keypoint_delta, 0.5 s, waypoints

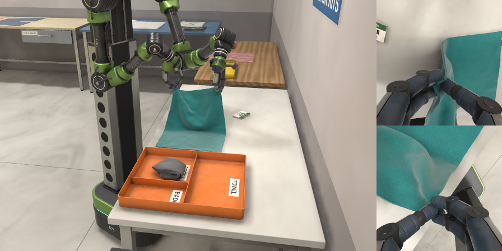R -74 547 1585, 2 99 16, -91 8 -40, 0, tips 0 -11 143, 12 0 145, -12 -5 143. L 137 546 1547, 0 100 -1, -41 -1 -91, 0, tips 0 9 144, 12 -4 147, -12 -3 146. Base. Camera 762, 0 43 90, 100 0 0

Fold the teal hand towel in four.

R522583606494506464495502462t500515493i500486492m500492495 L518586582504501501500500503t500481490i500516491m500515492
